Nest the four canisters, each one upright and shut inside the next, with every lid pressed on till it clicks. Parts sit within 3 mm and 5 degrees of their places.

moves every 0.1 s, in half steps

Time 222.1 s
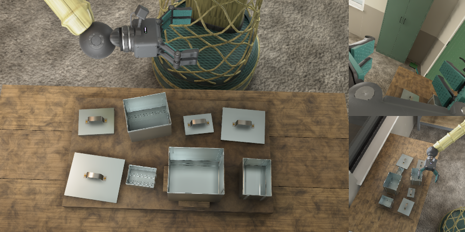C569 R511704383599506510510489401112e386647460

hold
R502500500500502500500
R502502498500508502500
R501506496501516504500
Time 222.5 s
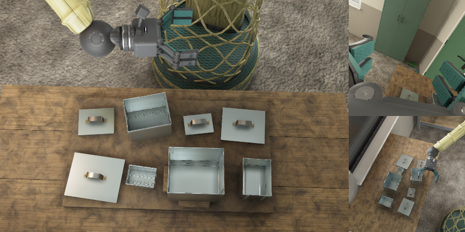C569 R511705383600507505506490401112e385647461

R501508494499524506500
R501512492500530510500
R502516489502534512500
R504520485504534512500
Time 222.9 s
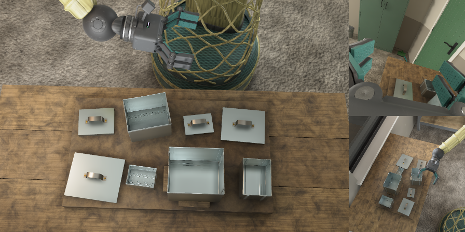C569 R512708380597514483484490402112e382646467

R503524483504534512500
R503530481504534513500
R503532479506534513460
R503530481506528511460
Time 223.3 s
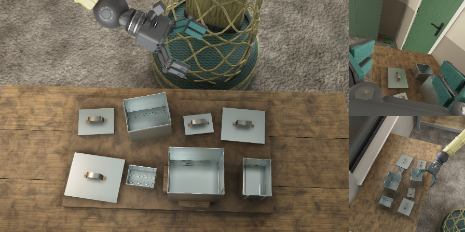C569 R512714376589524460461491408108e377653469

R502524488503520508460
R503520491503514506460
R505518493505512505460
R505516493505512505470e469604483
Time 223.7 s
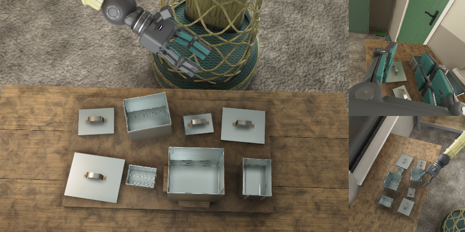C569 R513719374582530452452492413039e370669467

R502524488505516507500e470620479
R497534482510522511500e487604470
R500538478513526514500e506560463
R506542477515526518500e517514459
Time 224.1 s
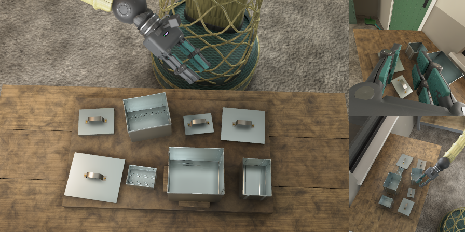C569 R513726370570541442438494422034e367688460

R509546478519520519500e531482454
R505548479522510523500
R503546479524498524500
R505544481522488523500
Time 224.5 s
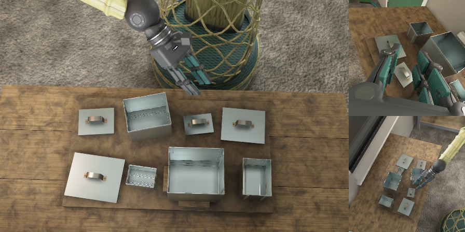C569 R514737365559561448436496423034e375679452

R505544481520482521500
R503546479517476519500
R505546479515472520500
R507544481513470518500
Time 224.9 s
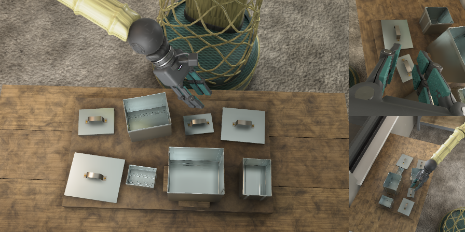C569 R515747361557575467452498412034e383673443

R507540481511470516500
R505536483509470517500
R504532485507468515500
R504530485505468515500
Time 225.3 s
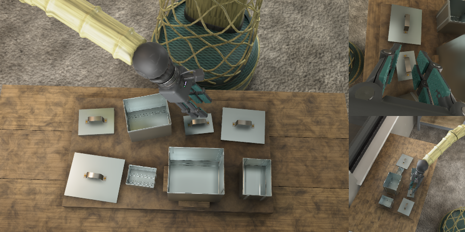C569 R516755357553583485475499403034e388682434

R504526485505468515500
R504522489505468515500
R503518491503470516500
R501514494501470516500
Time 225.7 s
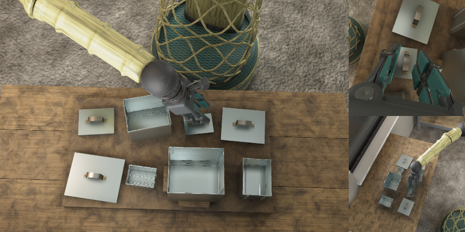C569 R516759354545589499498500400034e395686426

R501510496500474514500
R502508498500482510500
R500504498499490504500
hold
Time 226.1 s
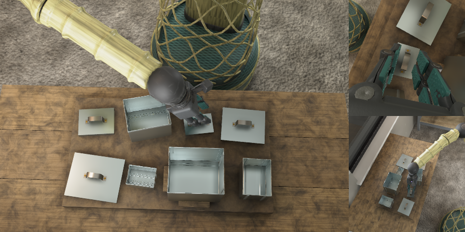C569 R516761354540592504511500401034e399686422

hold
hold
R502508498
R501520494500500502500
R501538496
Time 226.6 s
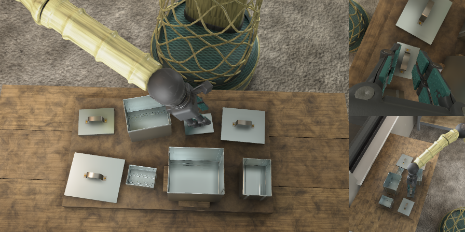C569 R516763353539592504511500401034e400687422

R502548498
R502542500
R500528500
R500514502
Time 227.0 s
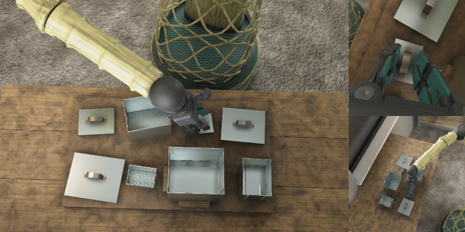C569 R516772353539592504511500401034e400691420

hold
hold
R500498500500500500466
hold
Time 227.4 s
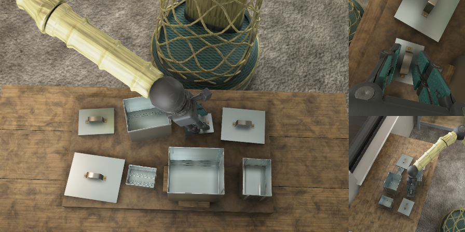C569 R516772353539592504511500401033e400691420

R502500500
hold
hold
hold
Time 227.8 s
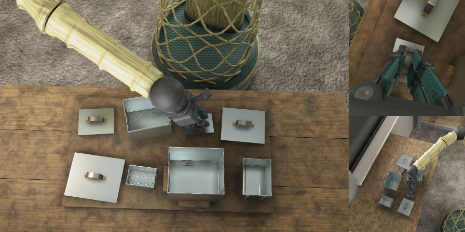C569 R516772353539592504511500401013e400692420

R500486500
R500468500
R500440500
R498416498
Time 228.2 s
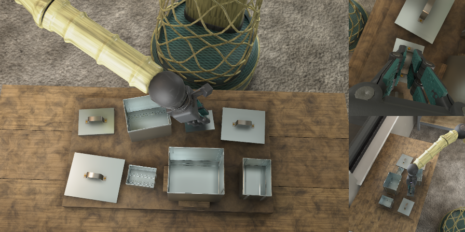C569 R516763353539592504511500401013e400688421

R490404488500502500500
R478402477500504500500
R464410466500506500500
R454420453500508500500
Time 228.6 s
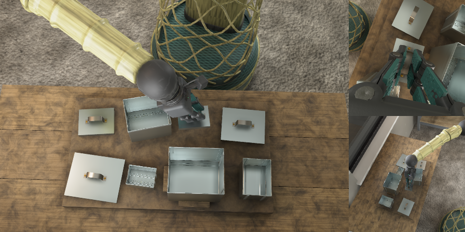C569 R510742347539592503507500400013e399679425

R446434444500510500500
R439446437500512500500
R432466432500512500500
R427484427500512500500
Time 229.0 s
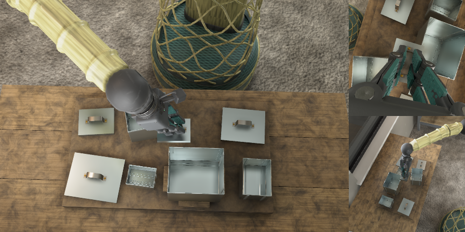C569 R496732333540592500499500400013e398677427

R427498425500514500500
R427504427498514502500
R432514432498512502500
R439530437498512500500
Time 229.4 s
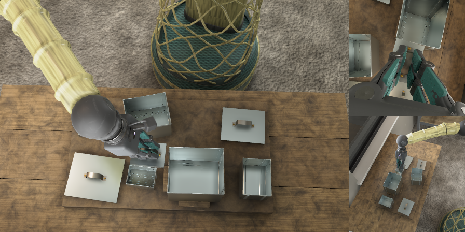C569 R480734317539592496489501401013e399680425

R456560455498508500500
R473584474498504502500
R490594489498502502500
R500590498
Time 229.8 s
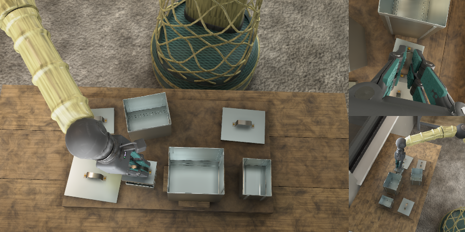C569 R475752312539592495486500401013e399689422

R500568500
R500542500
R502518502
hold
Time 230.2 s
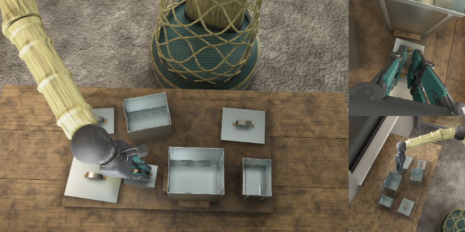C569 R475760312539592494486500401013e398694421

hold
R500500502
hold
R500504500502500500500
R500508500
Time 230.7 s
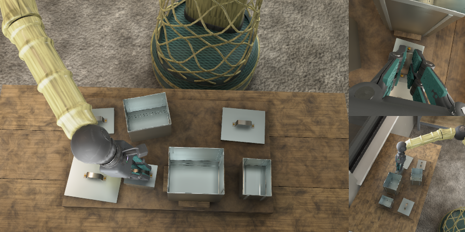C569 R475760312539592495486500401013e398694421

R500510500502500498500
R498510500
R498510500
R500510500
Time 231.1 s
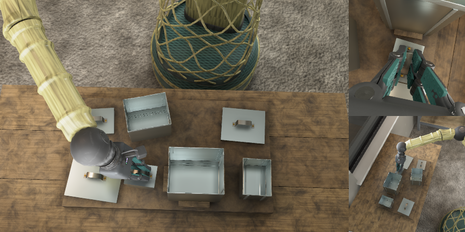C569 R474763312540592495486501401013e398696421

R502510500
R502510502
hold
hold
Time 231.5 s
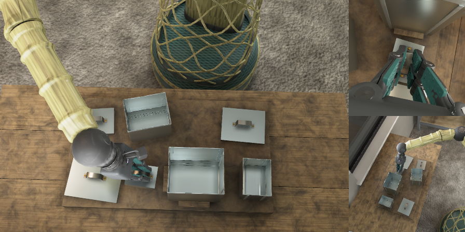C569 R475765312540592495486501401013e398697421

hold
R500504500
R500508500
R502510500
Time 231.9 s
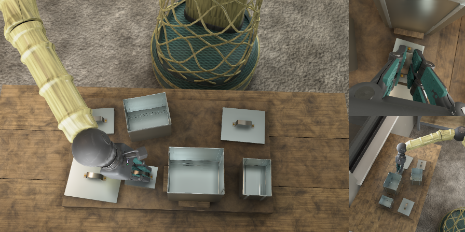C569 R475765312540592495486501401013e398697421

R502514500
hold
hold
R502520500
R502522500
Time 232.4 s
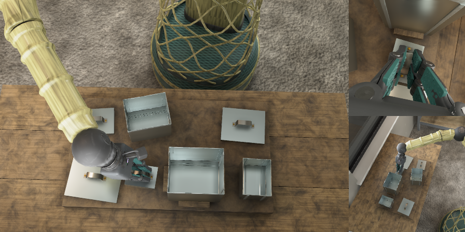C569 R475765312540592495486501401013e398698421

R502522500
hold
hold
R502506500
R502486500
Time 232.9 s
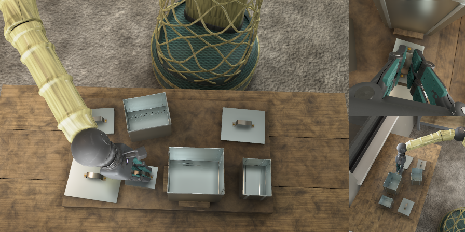C569 R475765312540591495486501401013e398698421

R502448500
R502408500
R502390500
R504388499
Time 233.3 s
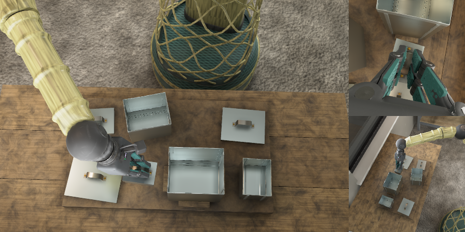C569 R475749312539592495486501401013e399690422

R514392500500508500500
R528400499500516500500
R548422498500524500500e523440504
R564450495500532500500e528444499
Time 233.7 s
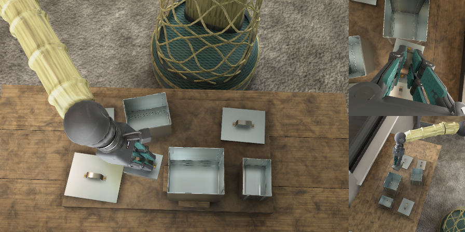C569 R481728312539592491475501403013e402677423

R570476496500538500500
R569492499498538500500
R571498498498538500500
R571500498500538500500
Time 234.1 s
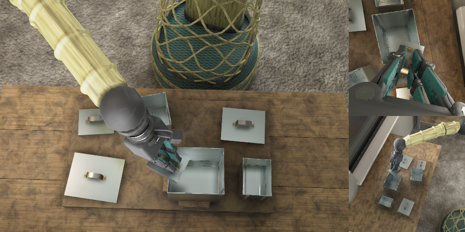C569 R496725311534592480448501414013e409668422

R573500498500538500500
R570498496498538500500
R571496498498538500500
R571498498500538500500
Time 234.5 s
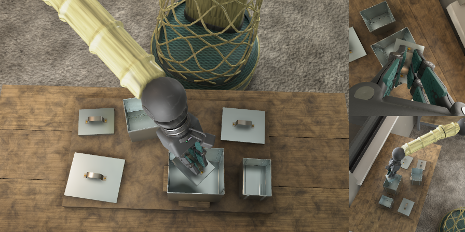C569 R512725311527592471426501433013e421658419

R569498499500538500500
R569498499498538500500
R571498498498540500500
R571498498500540500500
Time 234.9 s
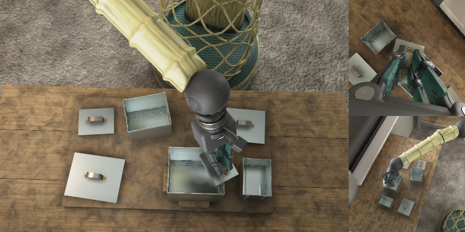C569 R527725310518592465409501458013e438648417

R571498498500538500500e596460494
R569504499498538500500
R571522498498538500500
R569544499500536500500
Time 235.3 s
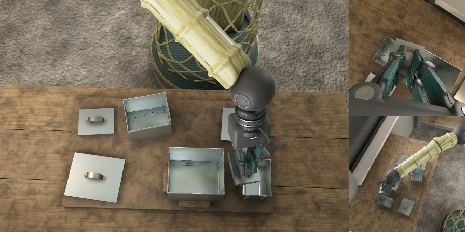C569 R543727310507592461401501486013e459642415

R559568498500532500500
R549580500498526500500
R531566501498518500500
R514542500
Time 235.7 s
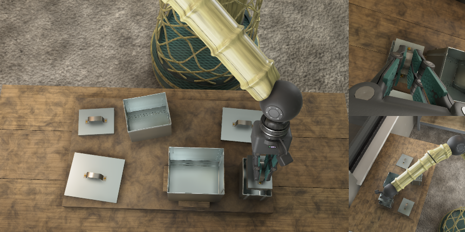C569 R554743309498592461400501506013e476646411

R504518501500502500500
hold
R500500502
hold
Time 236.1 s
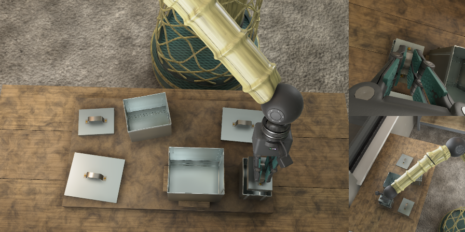C569 R554745309498592461400501507013e477647410

hold
R500506502
R503514504500500498500
R503530504e510506496
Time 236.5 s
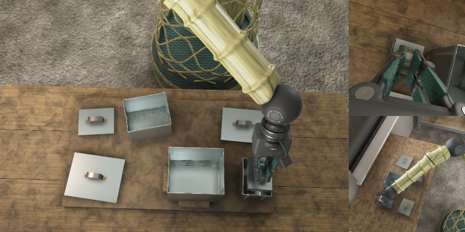C569 R554748310499592460400501507013e477647410

R502540502
R502550502
R500554500
R498552500
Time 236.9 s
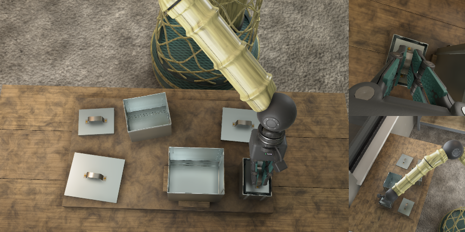C569 R555759310499592461400502507013e479651408

R500544500
R500532502
R500518502
R500506500
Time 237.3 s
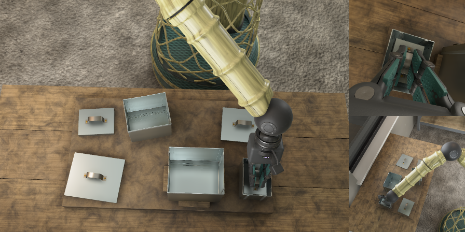C569 R555765310499592460400502507013e480654406

hold
hold
R500502500500500500510
R500502500500500500505
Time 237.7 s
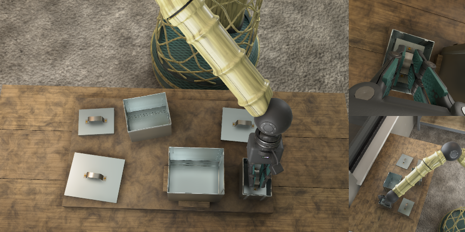C569 R555766310499592460400502507022e480654406

hold
hold
hold
hold
R500484502
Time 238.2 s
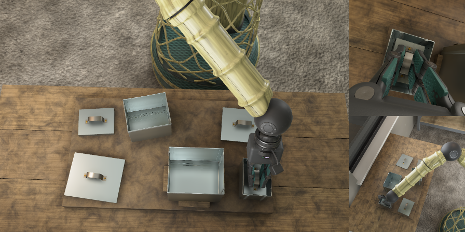C569 R555765310499592460400502507019e480655406

R500466502
R498438500
R494418503500500500540
R477410508498500500540e472450529
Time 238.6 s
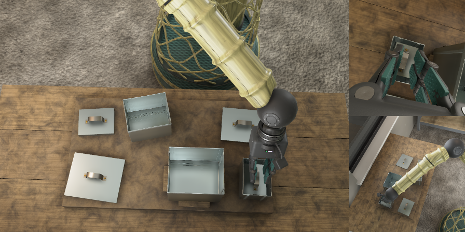C569 R554751310499592460400502507032e478649409

R456416517498498500540e460442537
R432438528496498501523e442444540
R414464533494498501500e428448543
R404484534494498501500e426454543
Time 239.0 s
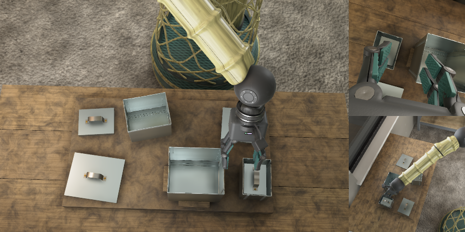C569 R538739316499590456400501505066e465636418

R403494537494496501500e428460545
R403500539494496501500
R401500539494498501500
R401500539494498501500
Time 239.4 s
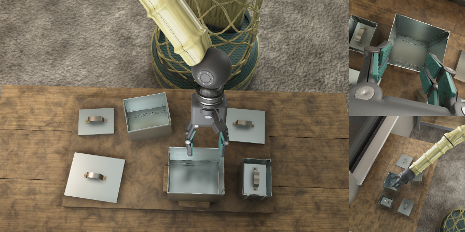C569 R516739325500587451400501503066e450628429

R403500539494498501500
R403500537494498501500
R401500539494498501500
R401498539494498501500e439480557
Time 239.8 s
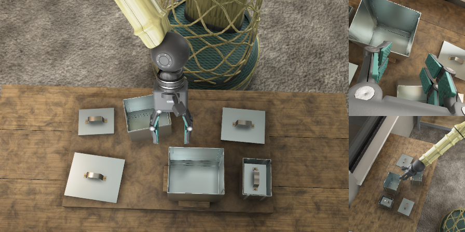C569 R494739333501584446400501501066e435623440

R403498539494498501500e441482557
R403500539494498501500e437490557
R403500537494498501500e433494558
R401500537494498501500e431500560
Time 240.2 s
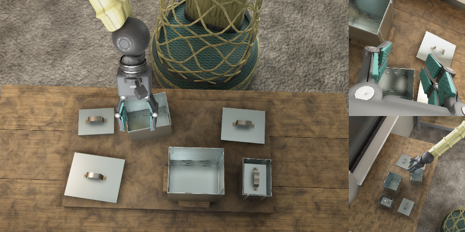C569 R473739342502581442400501498066e420620453

R403500539494496501500
R407512538494496501500
R409528536494498501500
R416548532496498501500
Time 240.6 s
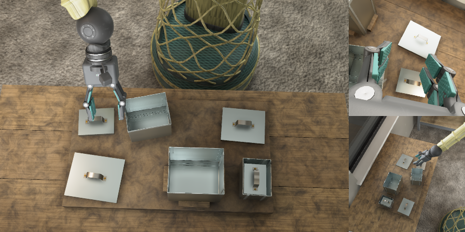C569 R452743350503579438400501496066e404623466

R426564531496498501500
R439576524496500501500
R452578518496500501500
R473562511
